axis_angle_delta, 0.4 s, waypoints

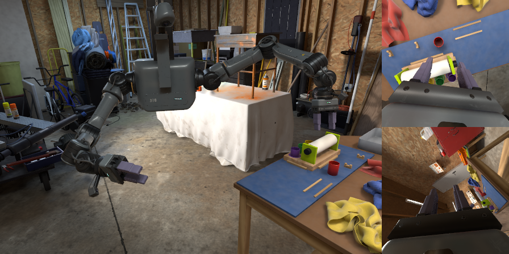R 716 -74 223, 48 88 0, -37 20 -91, 40. L 414 694 216, 24 0 -97, 9 -100 2, 60. Base. Camera 1371 50 613, -94 5 -35, 7 100 -4

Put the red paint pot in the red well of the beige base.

right position: 0.0 0.0 0.0
left position: 4.0 3.2 -6.8; rotation: 0.00 -0.17 -0.99 27.9
base: 0.0 0.0 0.0
